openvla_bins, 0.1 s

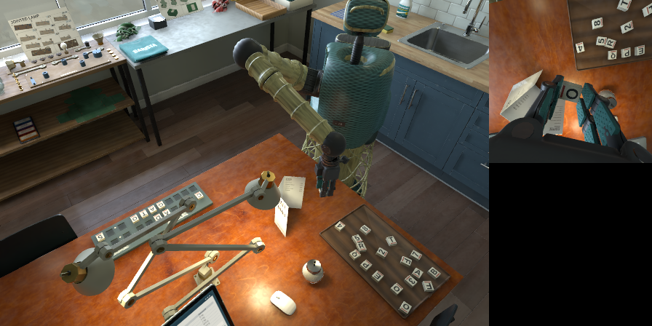R 316 100 1338, 4 72 70, 15 69 -71, 35. Base. Camera 1301, -3 -71 -71

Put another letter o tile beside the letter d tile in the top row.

109 118 132 128 125 126 49 128 128 128
